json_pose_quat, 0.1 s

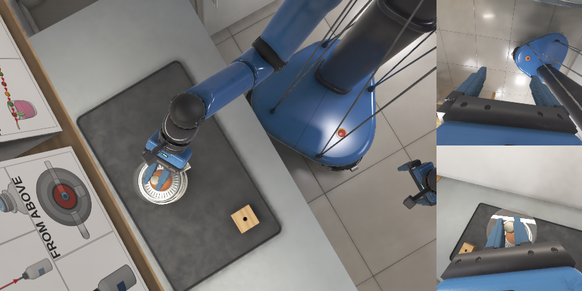R 627 -338 260, 74 -1 -67, -1 -100 0, 22. L 274 273 56, 3 1 -100, -54 -84 -2, 94. Base. Camera 577 -200 1354, -9 -5 -99, -51 86 1
{"right": {"position": [0.627, -0.338, 0.260], "rotation": [0.004, 0.913, -0.005, 0.408], "gripper": 0.022}, "left": {"position": [0.274, 0.273, 0.056], "rotation": [0.007, -0.960, 0.280, -0.014], "gripper": 0.094}, "base": [0.000, 0.000, 0.000]}

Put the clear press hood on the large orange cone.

{"right": {"position": [0.626, -0.338, 0.240], "rotation": [0.002, 0.912, -0.006, 0.411], "gripper": 0.012}}
